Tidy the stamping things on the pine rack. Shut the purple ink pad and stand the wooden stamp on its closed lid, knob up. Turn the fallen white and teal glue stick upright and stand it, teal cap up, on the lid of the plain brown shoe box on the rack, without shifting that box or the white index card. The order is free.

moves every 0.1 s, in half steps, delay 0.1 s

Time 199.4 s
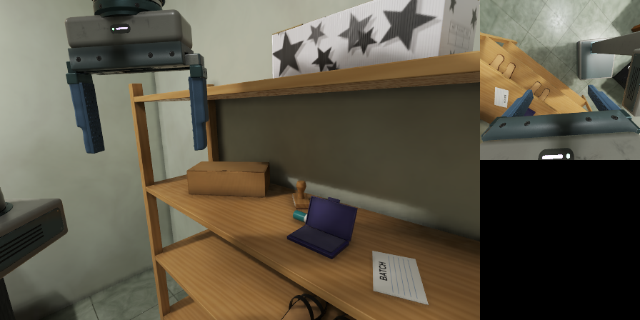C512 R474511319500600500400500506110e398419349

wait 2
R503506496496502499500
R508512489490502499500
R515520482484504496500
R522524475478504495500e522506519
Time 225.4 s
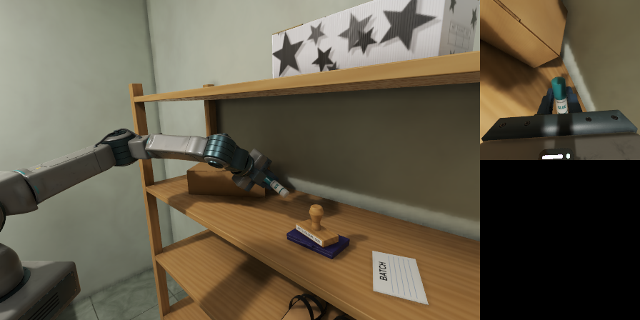C512 R522560439563554556563422504024e406529443

R470444540539504493500
R471444539539504493500
R471444539539504493500
R469444538539504493500
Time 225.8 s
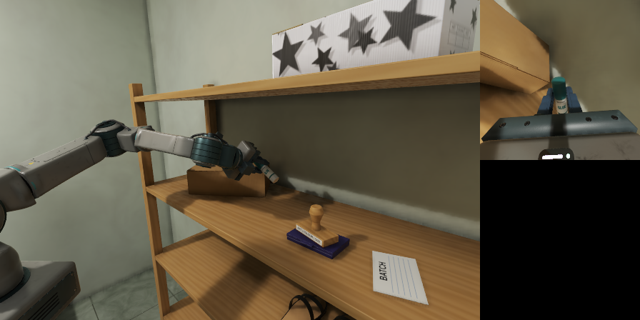C512 R516549447566534566559422481024e398522445

R469444538539506493500e454482510
R469446536539506495500e455482508
R469456538536506501500e453478506
R469468538533508506500e447470503
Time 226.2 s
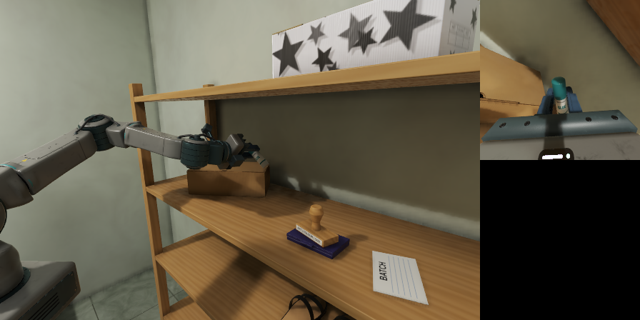C512 R509538454570513570555428458024e388517447

R469484538530512516500
R470496540527514524500
R470502540525514527500
R470506540522514529500
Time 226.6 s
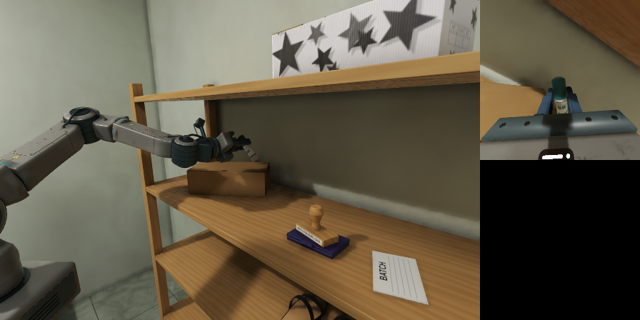C512 R503534462574505567558445440024e377510447

R468508542522512531500
R468506542522512531500
R470506540522514529500
R470506540522514529500
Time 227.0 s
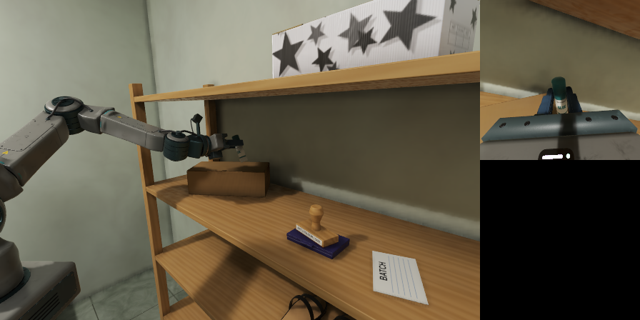C512 R497535470578511561561468427024e368502444

R470506540522512529500
R471504537521512527500
R478504529515510520500
R485504520510506513500
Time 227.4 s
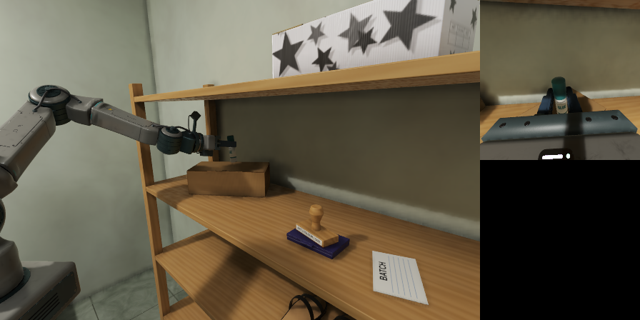C512 R490536479581519555557494418024e360493438

R493502509505502507500
hold
hold
hold
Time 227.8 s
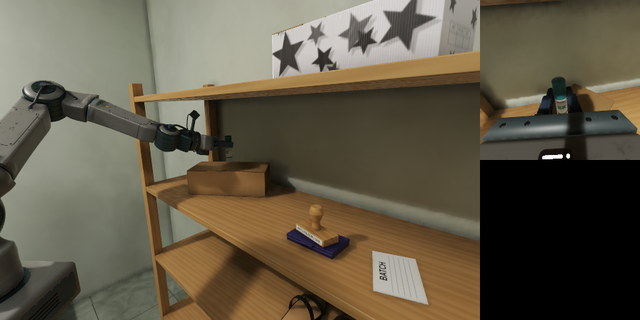C512 R488537481581521555556500417024e360492437

hold
R500502498
R502506498
R502510500
R500512500
R498514500
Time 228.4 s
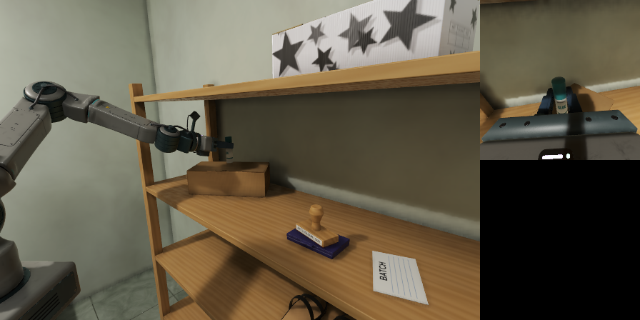C512 R489538481581521555556499417024e360494438

R500512500
R500512502502500500500
R500512500
R500512500
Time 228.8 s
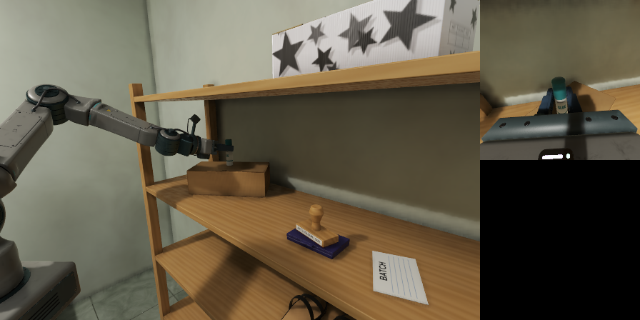C512 R489541481581521555556500417024e360496440

R500500500
hold
hold
hold
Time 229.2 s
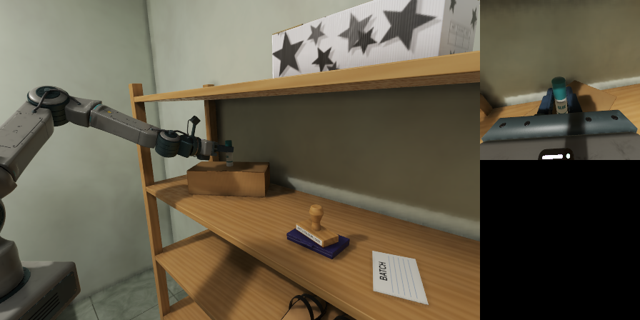C512 R489541481581521555556500417024e360496440

hold
hold
R500500500500500500536
hold
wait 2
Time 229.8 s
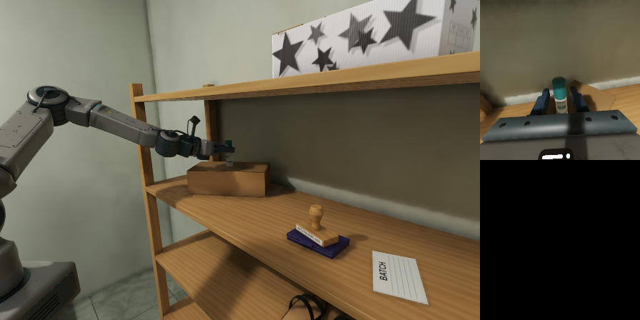C512 R489541481581521555556500417056e360496440

hold
R495498495
R487498490
R470494480
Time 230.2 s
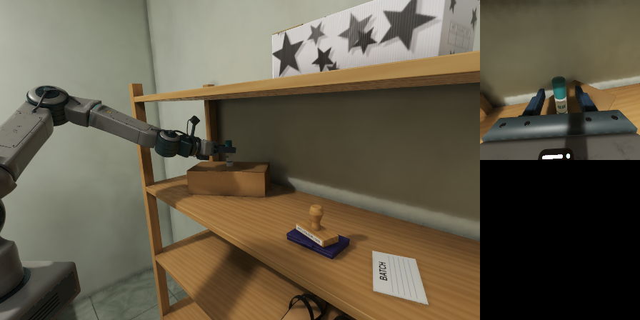C512 R488541480581521555556500417060e360496440

R454492470
R435490459
R424490452
R420492447
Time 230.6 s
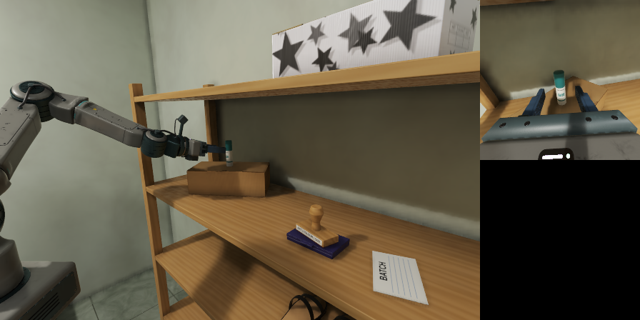C512 R476539472581521555556500417060e348491435

R420494447
R433496455
R452498469
R476498483
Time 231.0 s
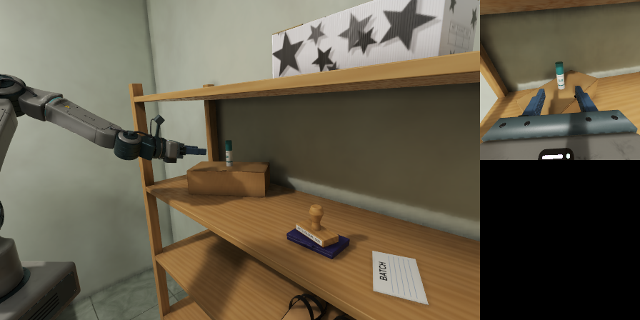C512 R462538463581521555556500417060e336487429

R491500493
hold
hold
hold
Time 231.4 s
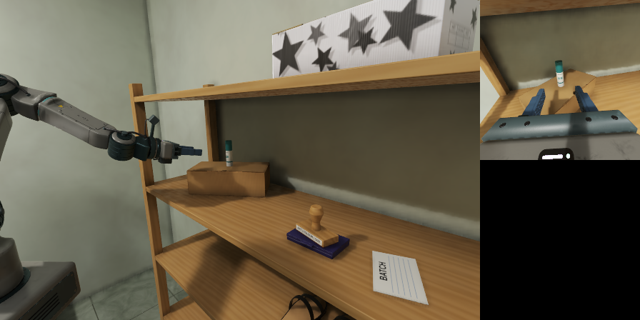C512 R461538462581521555556500417060e335487428

hold
hold
hold
hold
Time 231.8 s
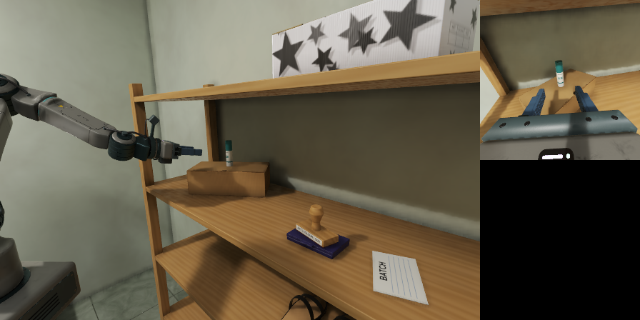C512 R461538462581521555556500417060e335487428

hold
hold
hold
hold
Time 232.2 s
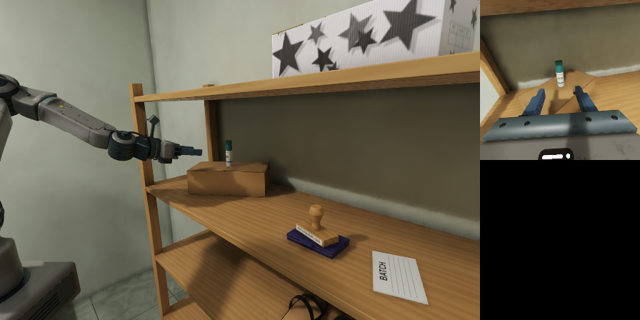C512 R461538462581521555556500417060e335487428

done
